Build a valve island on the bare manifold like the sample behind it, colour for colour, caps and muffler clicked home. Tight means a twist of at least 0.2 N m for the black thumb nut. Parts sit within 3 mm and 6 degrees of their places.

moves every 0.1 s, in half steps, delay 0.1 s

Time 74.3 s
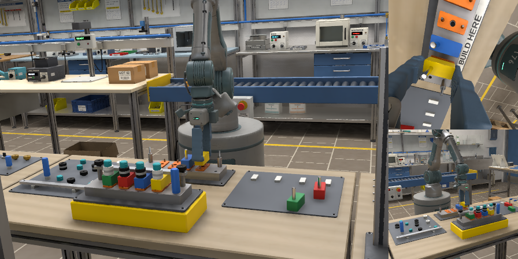C514 R502610593500600500535500594059e512474654

R500508503
R500510503
R500510503
R499506501
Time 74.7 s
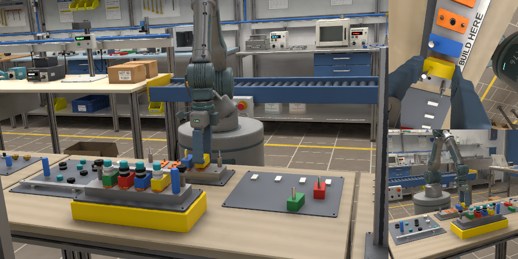C514 R502612593500600500535500594059e512475652

hold
R501500501
hold
R501500501501500499500
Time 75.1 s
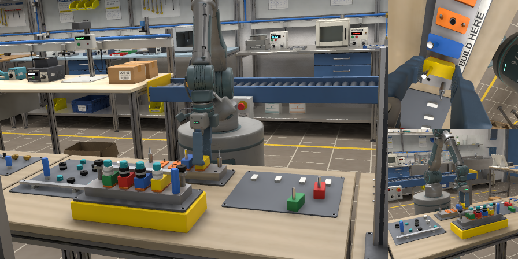C514 R502613593500600500535500594059e512475652

hold
hold
R500498503500500500500
hold
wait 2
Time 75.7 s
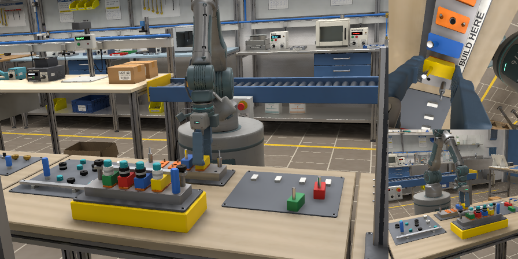C514 R502613593500600500535500594059e512475652

R500498500500500500510
R500498500500500500506
hold
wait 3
R500492503
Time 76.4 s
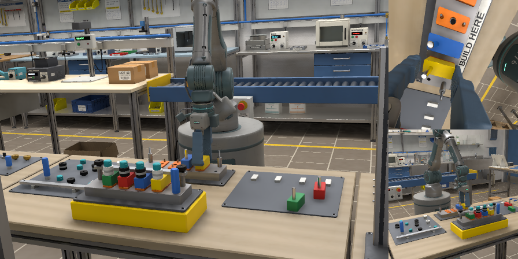C514 R502613593500600500535500594065e512475652

R502474504
R506452503
R517434494
R535430480
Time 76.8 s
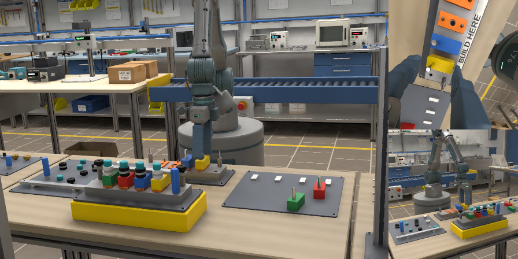C514 R504604592500600499535501594065e513472659

R562450459
R585474445501498499500
R599490436
R606496432500498500500
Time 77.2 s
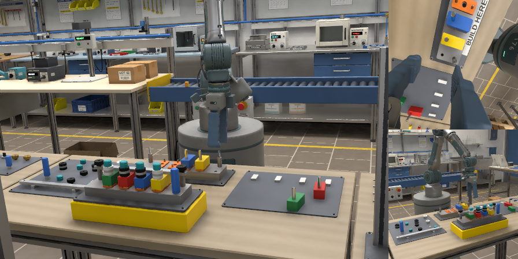C514 R520597581500600500534500594065e518473656

R609498432500498500500
R609498432499496499500
R609496432
R607496430499498499500
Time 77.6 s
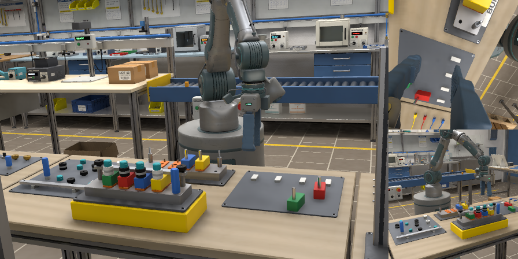C514 R544596567499600500532500595065e527479644

R607498430499498499500
R607500430
R605502433499498499500
R595508438499496499500
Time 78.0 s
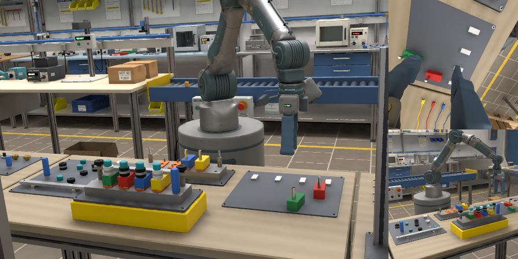C514 R567596552499600501531500595065e539488631

R574528452
R551546468
R525548485
R508538494
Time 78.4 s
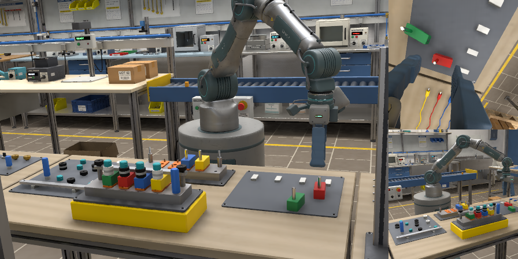C514 R579604544499600501530500595065e546498623

R500520500
hold
hold
hold
hold
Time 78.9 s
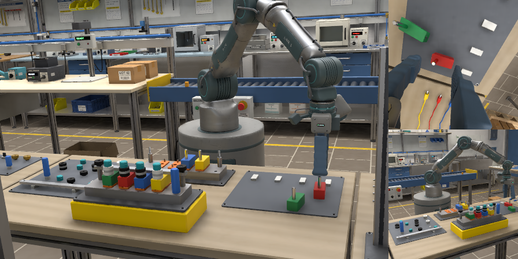C514 R579607544500600500530500595065e546499622

hold
R497496503
hold
R497496503
R497498503
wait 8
R500514503
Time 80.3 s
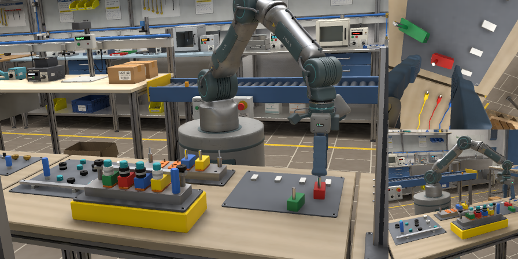C514 R579607544500600500530500595065e546499622

R500534503
R500548503
R497548503
R497540503
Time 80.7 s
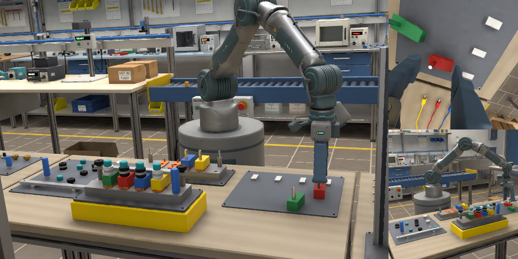C514 R579615544500600500530500595065e548502619

R497526500
R499512501
hold
hold
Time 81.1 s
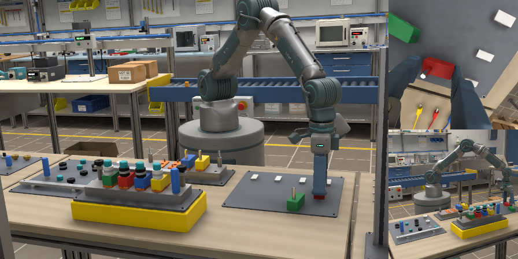C514 R579621544500600500530500595065e548504618

hold
hold
R499496501500500500486
hold
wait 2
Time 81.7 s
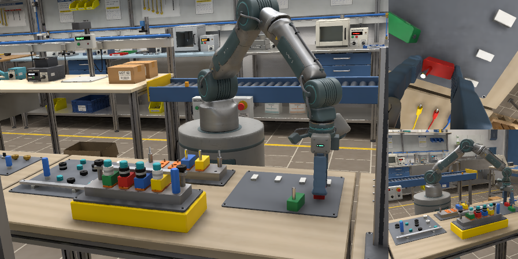C514 R579620544500600500530500595059e548504618

hold
hold
R497484503
R497460503
R488432508
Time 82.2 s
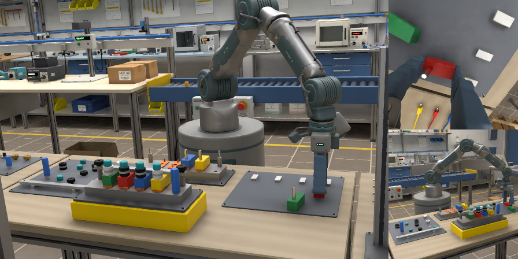C514 R579617544500600500530500595059e547502619

R474414517
R454414529
R434430540
R416452550500502500500
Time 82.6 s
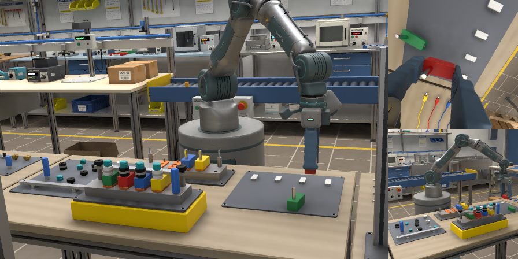C514 R570601549500600500530500595059e540491628

R401470561
R390480567501502501500
R384484570
R383486571501502501500
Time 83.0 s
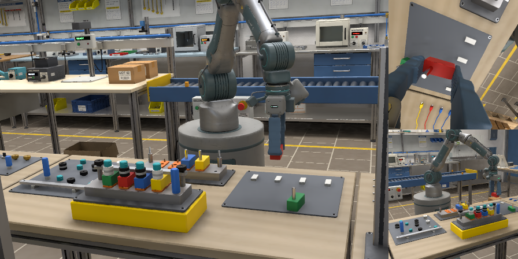C514 R547596562500600499531500595059e529481641

R383486571
R383484571501502501500
R381484570
R381486570501502501500
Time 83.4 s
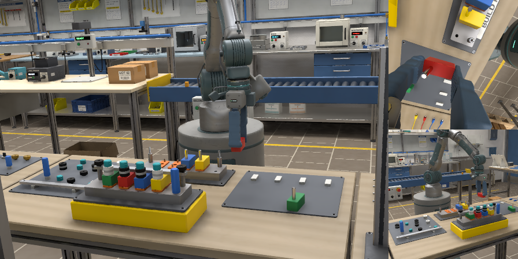C514 R522594577501600499532500595059e519474654

R383486569
R384488570501502501500
R384490570
R392502564500502503500
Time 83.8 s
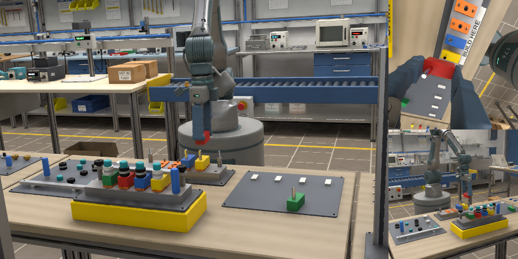C514 R497591591502600500533500594059e512470666

R409522555502502504500
R432546541
R453566527
R472570515
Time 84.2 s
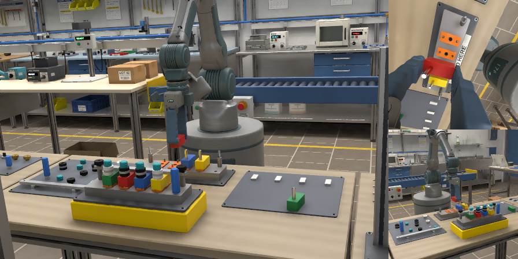C514 R482601600500600500534500594059e507471664

R488558508
R499536504
hold
hold
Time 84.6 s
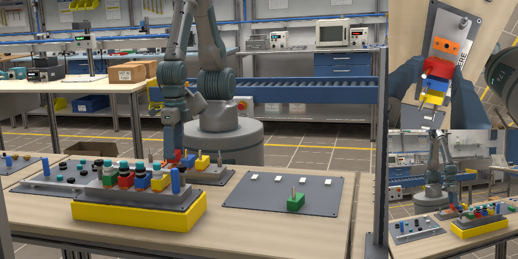C514 R480610601500600500534500594059e504473658

hold
R500498500
hold
hold
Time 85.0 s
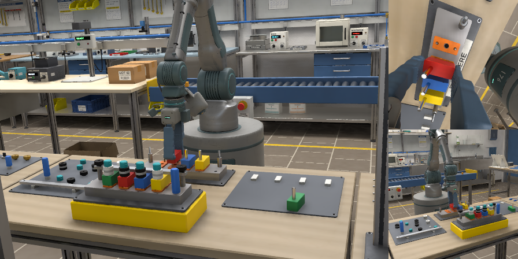C514 R480610601500600500534500594059e504473658

R503498500
hold
hold
hold
